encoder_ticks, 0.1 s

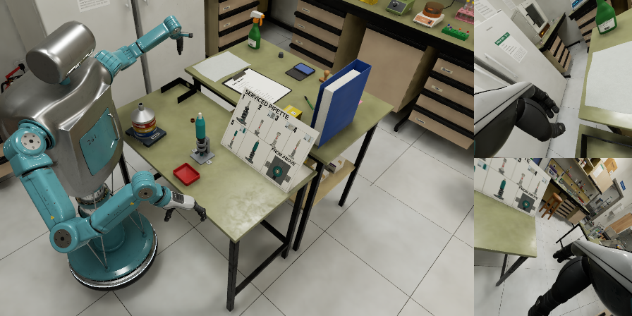R joints 50 32 -28 106 44 -89 14, 550 -199 207, 0 0 -100, 92 39 0, 96, tips 15 -12 123, 21 106 124, 4 106 125. L joints -29 54 73 89 22 -99 58, 142 789 215, 0 1 -100, 31 -95 -1, 22, tips 15 -29 124, 21 -65 125, 4 -65 125. Torso joints 311. Base. Camera 867 -838 1226, -16 68 -72, 96 27 4
2619,2411,1729,3252,2544,1032,2207,96,15,-12,123,21,106,124,4,106,125,1716,2661,2877,3064,2304,926,2703,22,15,-29,124,21,-65,125,4,-65,125,311,0,0,2048

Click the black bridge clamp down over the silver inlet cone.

2619,2411,1729,3251,2544,1032,2207,96,15,-12,123,21,106,124,4,106,125,1747,2632,2814,3040,2256,925,2802,21,15,-29,124,21,-66,125,3,-65,125,311,0,0,2048
